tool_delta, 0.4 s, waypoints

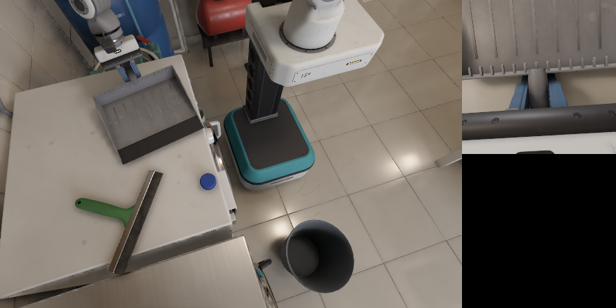R -303 550 490, 16 94 -29, -89 1 -46, 22. Camera 1436, -2 91 41, 100 2 0

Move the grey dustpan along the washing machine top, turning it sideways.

R496498514501501497478
